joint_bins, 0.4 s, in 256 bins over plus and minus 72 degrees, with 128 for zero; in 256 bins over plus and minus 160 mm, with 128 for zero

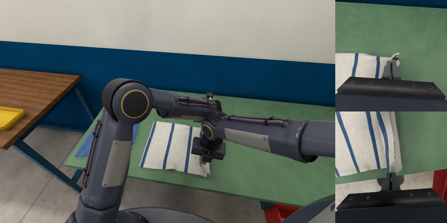R joints -30 21 -2 118 -22 52 47, 349 -82 941, 0 0 -100, -7 -100 0, 4. L joints -32 51 10 85 -62 46 74, 558 -87 943, 53 -3 -85, -6 -100 0, 3. Torso joints 485. Base. Camera 53 13 1501, 69 12 -71, 17 -99 0

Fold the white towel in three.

125 134 129 126 128 125 132 14 133 127 129 133 123 124 131 3 128 128 128 128
